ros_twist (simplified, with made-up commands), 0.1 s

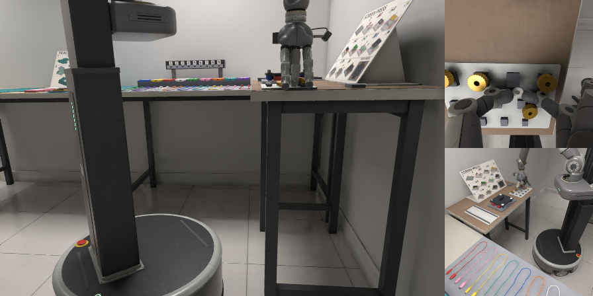R 415 -334 858, 0 0 -100, -65 -76 0, 14, tips 0 -22 158, 30 120 161, 0 16 160, -30 117 163. Base. Camera -254 -997 909, 51 82 -26, 85 -53 -2

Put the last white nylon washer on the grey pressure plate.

twist: {linear: {x: 0.000, y: 0.000, z: 0.084}, angular: {x: 0.00, y: 0.00, z: 0.00}}
gripper: {position: 0.000}
thumb: {thumb_x: 0.000, thumb_y: 0.000, thumb_z: 0.000}
index: {index_x: 0.000, index_y: -0.030, index_z: 0.022}
middle: {middle_x: 0.000, middle_y: 0.000, middle_z: 0.000}
ring: {ring_x: 0.000, ring_y: -0.019, ring_z: 0.013}
cmd_vel: {linear: {x: 0.000, y: 0.000}, angular: {z: 0.00}}
